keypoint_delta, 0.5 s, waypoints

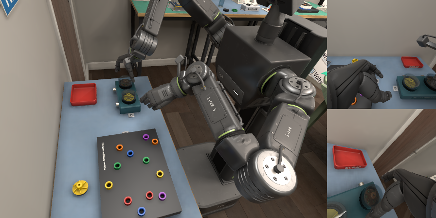R -110 486 697, 0 100 0, -74 0 67, 81, tips 13 -11 103, 20 89 104, 5 90 105, -8 33 56, -18 33 51. L -2 444 509, -32 78 54, 81 -7 58, 24, tips 13 -14 105, 13 -64 105, 5 -37 62, -8 -34 56, -18 -33 50. Base. Camera 582, 7 69 72, 99 -11 0

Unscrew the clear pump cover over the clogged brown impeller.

R500500500t500500500i500500500m500500500r500500500l500500500 L488513542499514481504508489t500500500i500500500m500500500r500500500l500500500 B500500500
